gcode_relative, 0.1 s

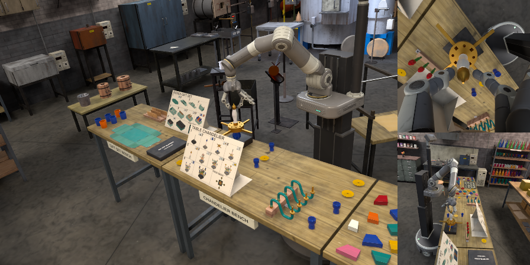R 427 -357 1146, 0 1 -100, -85 53 0, 37, tips 0 -31 176, 30 125 157, 0 29 178, -30 124 158. Base. Camera 1508 1206 1958, -40 -79 -46, -85 51 -14

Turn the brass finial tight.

G91 G1 X0.8 Y-0.1 Z0.4 A-0.2 B-0.1 C12.4 S36.4
